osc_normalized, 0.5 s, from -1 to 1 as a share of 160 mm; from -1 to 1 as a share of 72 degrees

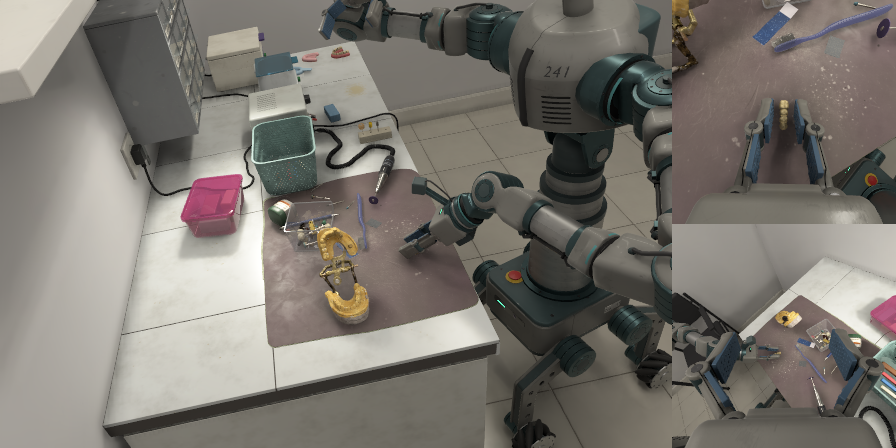R 450 -148 387, 66 60 -45, 54 -79 -28, 96. L 464 53 20, 50 -54 -68, -74 -67 -1, 23. Base. Camera 845 772 748, -25 -74 -63, -89 42 -15

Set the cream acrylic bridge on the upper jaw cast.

[0.000, 0.000, 0.000, 0.000, 0.000, 0.000, -1.00, 0.002, -0.002, -0.005, 0.000, 0.000, 0.000, 0.83, 0.000, 0.000, 0.000]
